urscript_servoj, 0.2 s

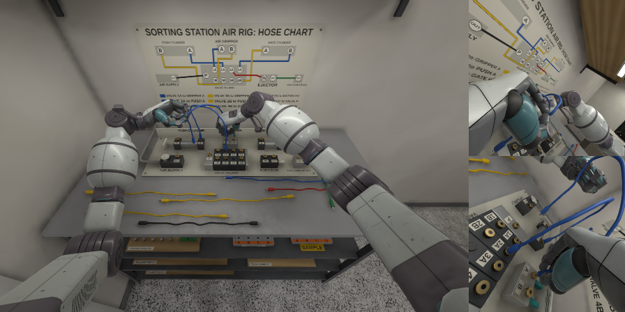R joints 63 18 -49 69 74 -58 -67, 852 33 101, 41 10 -91, 1 99 11, 3, tips 22 47 152, 34 69 154, 9 70 154. L joints 41 19 2 78 100 -82 5, 728 177 259, -33 -92 -20, -91 37 -21, 0, tips 24 -47 134, 28 -65 136, 9 -56 78. Torso joints 561. Base. Head 0 45. Camera 119 0 664, 71 0 -71, 0 -100 0
servoj([1.1059, 0.3100, -0.8566, 1.1965, 1.2897, -1.0076, -1.1756]) # right
rq_move(249) # right
set_thumb([0.022, 0.047, 0.152]) # right
set_index([0.034, 0.069, 0.154]) # right
set_middle([0.009, 0.070, 0.154]) # right
servoj([0.7112, 0.3296, 0.0426, 1.3595, 1.7517, -1.4234, 0.0933]) # left
rq_move(255) # left
set_thumb([0.024, -0.047, 0.134]) # left
set_index([0.028, -0.065, 0.136]) # left
set_middle([0.009, -0.056, 0.078]) # left
set_torso([0.561])
set_base([0.000, 0.000, 0.0000])
set_head([-0.0010, 0.7846])

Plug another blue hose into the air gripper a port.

servoj([1.1075, 0.3035, -0.8571, 1.1848, 1.2901, -1.0048, -1.1815]) # right
rq_move(255) # right
set_thumb([0.023, 0.067, 0.145]) # right
set_index([0.031, 0.059, 0.149]) # right
set_middle([0.008, 0.060, 0.149]) # right
rq_move(254) # left
set_thumb([0.028, -0.071, 0.120]) # left
set_index([0.033, -0.044, 0.120]) # left
set_base([0.000, 0.000, 0.0001])
